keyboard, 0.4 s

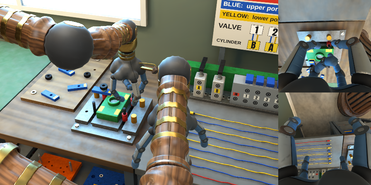R 71 730 658, 0 100 0, -34 0 94, 195, tips 0 -110 179, 109 0 179, 0 109 179, -109 0 179. L -62 802 1026, 0 100 1, 41 1 -91, 0, tips 0 45 179, 30 0 179, 0 26 114, -30 0 179. Base. Camera 952, -2 61 79, 100 3 0

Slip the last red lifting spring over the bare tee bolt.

R> w1 L> a40 f5 w84 i2 e7 j1
